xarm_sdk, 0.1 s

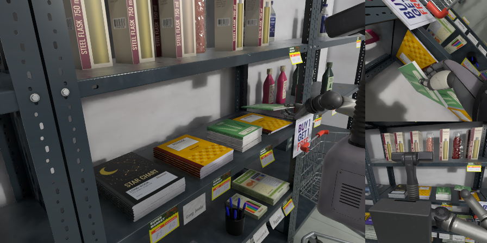R 409 -371 139, 97 -18 19, 18 -3 -98, 4, tips 14 38 104, 18 55 104, 4 54 105, -11 52 102. Base. Camera -50 701 459, 68 -65 -32, -70 -71 -5
arm.set_servo_cartesian([409.3, -370.7, 139.1, -79.3, 0.0, -100.7])
arm.set_gripper_position(39)
arm.move_thumb(13.5, 38.1, 103.7)
arm.move_index(18.1, 54.7, 104.4)
arm.move_middle(3.6, 54.1, 104.9)
arm.move_ring(-10.6, 52.1, 101.9)
base.move(0.0, 0.0, 0.0)

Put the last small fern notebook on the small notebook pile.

arm.set_servo_cartesian([405.3, -367.9, 142.3, -78.9, 0.0, -100.7])
arm.set_gripper_position(0)
arm.move_thumb(13.8, 56.0, 95.1)
arm.move_index(17.8, 46.4, 102.3)
arm.move_middle(4.1, 48.4, 102.1)
arm.move_ring(-10.0, 50.6, 101.3)
base.move(-28.6, 35.1, 0.0)
